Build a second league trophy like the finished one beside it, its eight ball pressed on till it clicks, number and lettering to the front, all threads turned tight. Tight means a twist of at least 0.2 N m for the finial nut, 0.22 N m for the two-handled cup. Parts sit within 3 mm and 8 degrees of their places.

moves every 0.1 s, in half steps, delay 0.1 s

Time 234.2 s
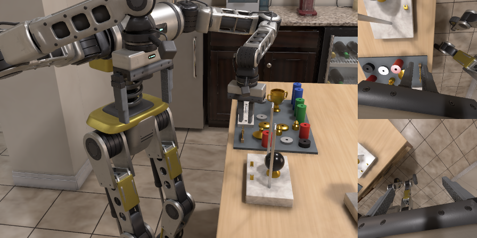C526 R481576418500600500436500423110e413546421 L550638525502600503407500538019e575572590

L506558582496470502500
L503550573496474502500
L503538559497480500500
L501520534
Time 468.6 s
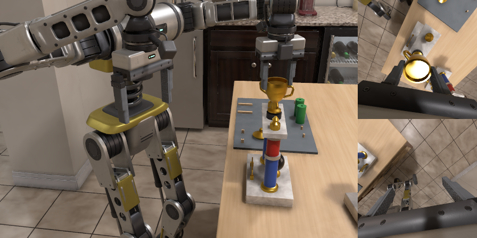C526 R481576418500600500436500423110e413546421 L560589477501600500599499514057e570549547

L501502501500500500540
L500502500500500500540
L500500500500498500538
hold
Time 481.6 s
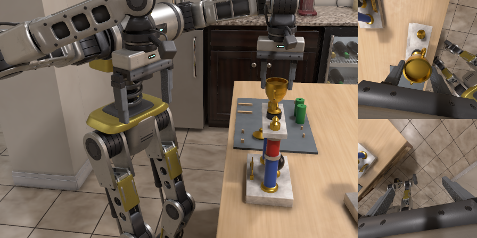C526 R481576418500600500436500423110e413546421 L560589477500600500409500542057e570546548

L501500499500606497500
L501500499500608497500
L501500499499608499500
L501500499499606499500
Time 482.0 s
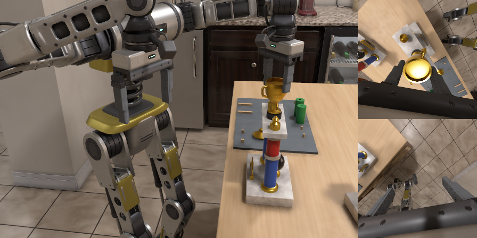C526 R481576418500600500436500423110e413546421 L560589477501600500466500594057e570547547

L501500499499606499500
L500500500499608499500
L500500500500608500500
L500500500500606500500
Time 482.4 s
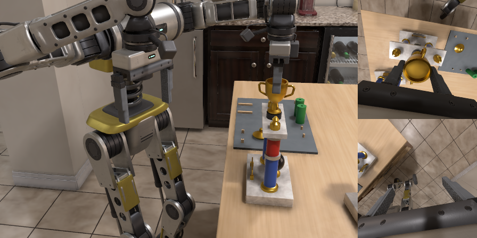C526 R481576418500600500436500423110e413546421 L560589477501600500543500590057e570549547

L500500500500606500500
L500500500500606500500
L500500500500600500500
L500500500500564500500
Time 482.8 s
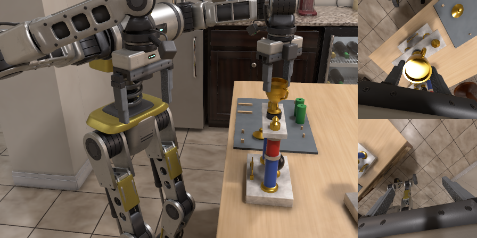C526 R481576418500600500436500423110e413546421 L560589477501600499594500534057e570550547

hold
hold
hold
L501500501500500500540
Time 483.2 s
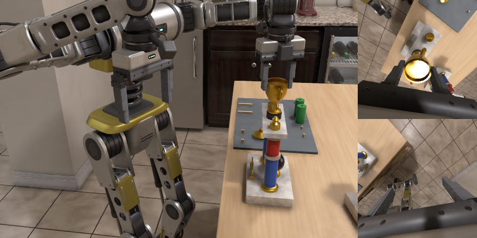C526 R481576418500600500436500423110e413546421 L560589477500600499599500516057e570550547

L501500501500500500540
L500500500500500500540
L500500500500500500517
hold
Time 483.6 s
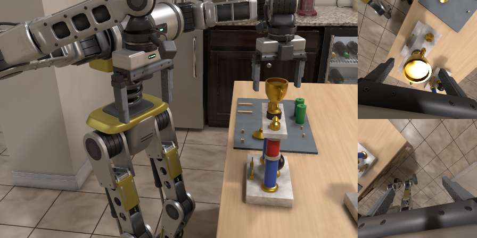C526 R481576418500600500436500423110e413546421 L560589477500600499599500515110e570550547

L500500500
L500500500500476500500
L500500500500434500500e499490499
L500500500500406500500
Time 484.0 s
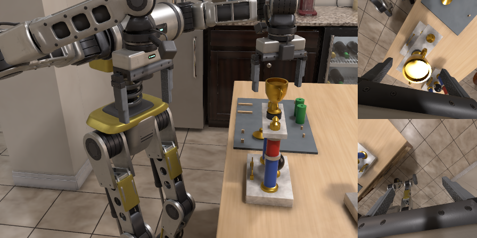C526 R481576418500600500436500423110e413546421 L560589477501600499593500537110e570549548

L500500500500396500500
L500500500499394501500
L500500500499392501500
L500500500500392500500
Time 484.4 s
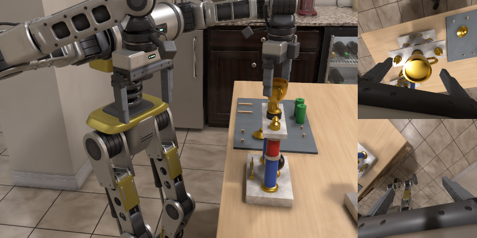C526 R481576418500600500436500423110e413546421 L560589477501600499540500592110e570548548

L500500500500394500500
L500500500499394501500
L500500500499394501500
L500500500500394500500
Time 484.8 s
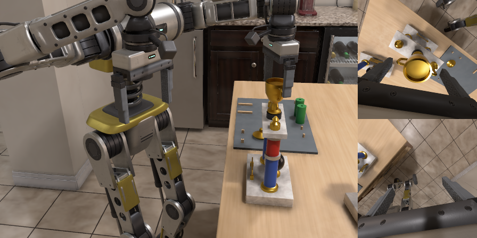C526 R481576418500600500436500423110e413546421 L561589477501600500464501593110e570547548

L500500500500394500500e497484500
L500500500499394499500
L500498500499394499500
L500500500499394501500
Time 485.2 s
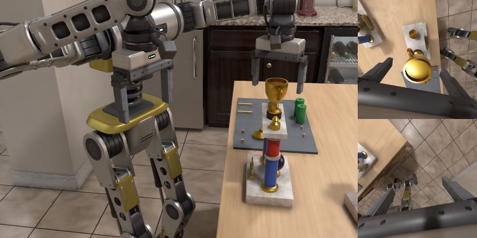C526 R481576418500600500436500423110e413546421 L560589477502600500408501540110e569545548

L500500500499392501500
L500500500500392500500
L500500500500394500500
L500500500499394501500
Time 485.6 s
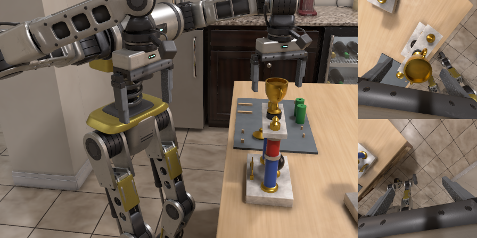C526 R481576418500600500436500423110e413546421 L560589477501600500407501463110e569544548

L500500500499394501500
L500500500500394500500
L500500500500394500500
L499500499500394500500
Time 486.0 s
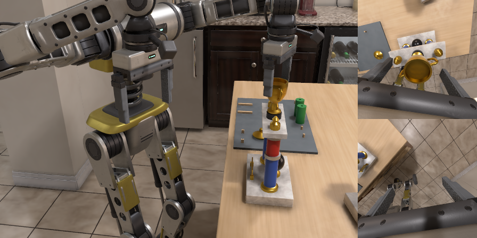C526 R481576418500600500436500423110e413546421 L560589477500600500460500408110e569542548

L500500500500394500500
L500500500500394500500
L500498500500394500500
L500500500500392500500e496482504
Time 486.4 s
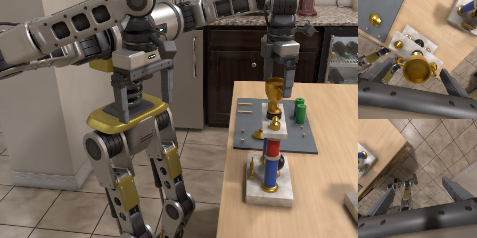C526 R481576418500600500436500423110e413546421 L560589477500600500537500407110e568540548

L500500500499392501500
L500500500500418500500
L500500500500460500500
hold
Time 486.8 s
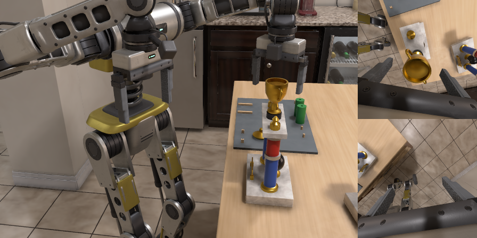C526 R481576418500600500436500423110e413546421 L560589477500600500582500442110e568538549

hold
L500500500500500500460
L500500500500500500460
L500500500500500500465
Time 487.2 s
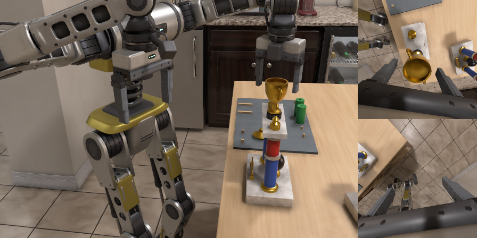C526 R481576418500600500436500423110e413546421 L560589477500600500582500443070e568538549

hold
hold
hold
L500500500500508500500
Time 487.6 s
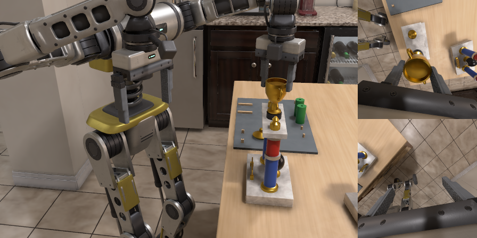C526 R481576418500600500436500423110e413546421 L560589477500600500582500442057e568538549

L500500500500544500496
L500500500500584500500
L501500501500602500500
L501500501501606499500
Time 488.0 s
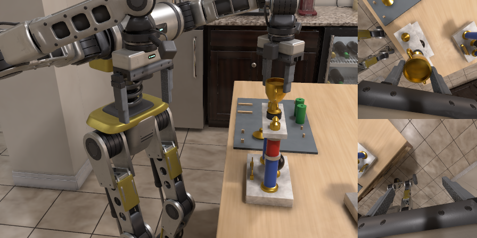C526 R481576418500600500436500423110e413546421 L560589477500600500543500410057e568540549

L501500501501606499500
L503500500501606499500
L503500500500606500500
L503500500501606499500
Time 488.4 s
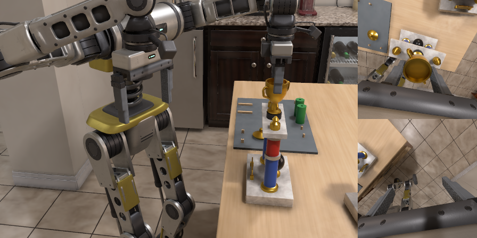C526 R481576418500600500436500423110e413546421 L560589477500600500467500406057e569542548

L503500500501606499500
L503500500501606499500
L503500500501606499500
L503500500501606499500
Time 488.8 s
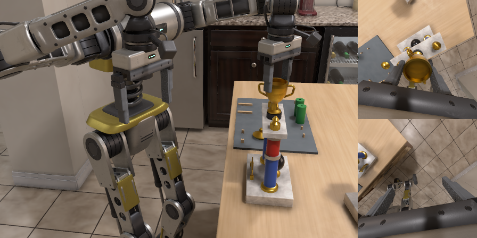C526 R481576418500600500436500423110e413546421 L560589477500600500410500457057e569544548

L503500500501606499500
L503500500500606497500
L501500499500606497500
L501500499500608497500
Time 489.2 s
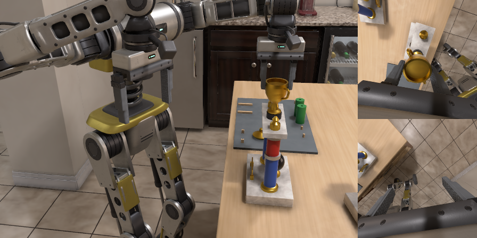C526 R481576418500600500436500423110e413546421 L560589477500600500406500533057e570546548

L501500499500608497500e499496499
L501500499500606497500
L501500499500606497500
L501500499499606499500
